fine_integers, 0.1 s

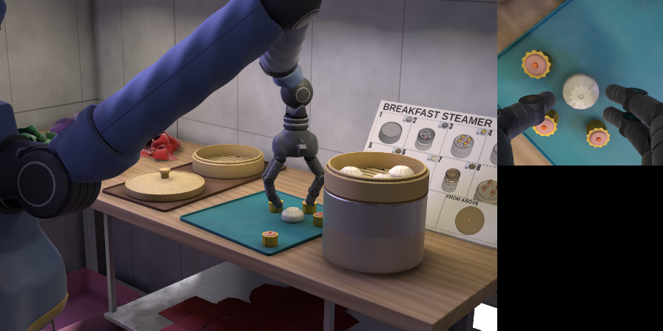R 572 -557 882, -1 0 -100, -46 89 1, 59, tips 0 -42 176, 15 40 178, -15 41 178. Base. Camera -1017 -1061 1455, 89 35 -28, 37 -93 0
57225,-55698,88236,7426,-30399,-125,5946,0,-4168,17638,1517,3995,17803,-1517,4060,17802,0,0,0

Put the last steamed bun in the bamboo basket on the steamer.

57195,-55712,86553,7414,-30395,-135,6225,0,-4265,17641,1517,4109,17807,-1517,4174,17806,-1,-2,-2
